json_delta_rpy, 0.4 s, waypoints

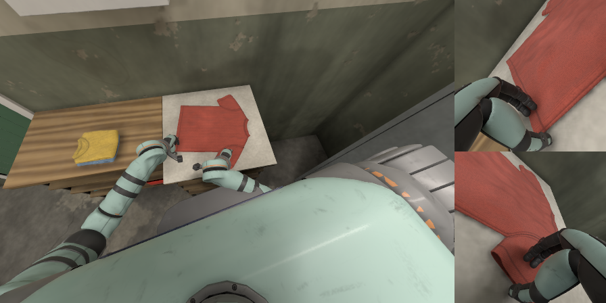R 297 -104 16, 3 -4 -100, 72 -69 5, 35, tips 13 15 105, 18 63 106, 3 63 105. L 432 83 16, 5 -2 -100, -94 34 -5, 35, tips 13 -15 105, 18 -63 106, 4 -63 105. Base. Head -20 63. Camera 68 -21 634, 39 -16 -91, -35 -94 1

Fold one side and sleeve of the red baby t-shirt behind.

{"right": {"position": {"x": -0.5, "y": -0.4, "z": -2.4}, "rotation": {"roll": 0.2, "pitch": 0.5, "yaw": 0.4}, "thumb": {"thumb_x": 0.1, "thumb_y": 0.1, "thumb_z": -0.3}, "index": {"index_x": 0.0, "index_y": 0.0, "index_z": -0.6}, "middle": {"middle_x": 0.0, "middle_y": 1.2, "middle_z": 0.1}}, "left": {"position": {"x": -0.4, "y": 0.3, "z": -1.9}, "rotation": {"roll": 0.2, "pitch": 0.6, "yaw": 0.0}, "thumb": {"thumb_x": 0.3, "thumb_y": -0.1, "thumb_z": -0.3}, "index": {"index_x": 0.0, "index_y": 0.0, "index_z": -0.6}, "middle": {"middle_x": 0.0, "middle_y": -1.2, "middle_z": 0.1}}}
